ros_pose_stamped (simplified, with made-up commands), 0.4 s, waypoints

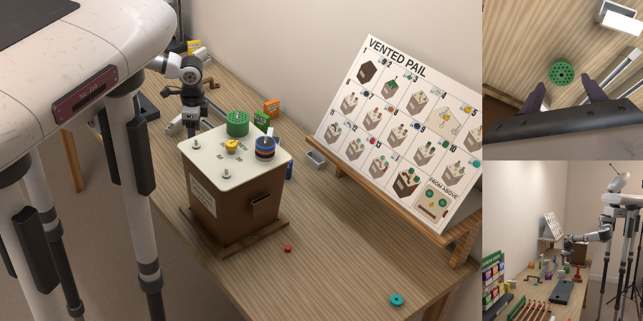R 599 33 86, -1 0 -100, 91 41 -1, 70. Base. Camera -485 -723 1117, 66 36 -65, 49 -87 1
pose: {position: {x: 0.5992, y: 0.0335, z: 0.0856}, orientation: {x: -0.542, y: -0.840, z: 0.003, w: 0.001}}
gripper: {position: 0.0704}
base: {forward: 0.0000, left: 0.0000, turn_left: 0.000}

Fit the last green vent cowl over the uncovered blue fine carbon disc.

pose: {position: {x: 0.5954, y: 0.0350, z: 0.0240}, orientation: {x: -0.542, y: -0.840, z: -0.001, w: -0.001}}
base: {forward: 0.0000, left: 0.0001, turn_left: 0.000}
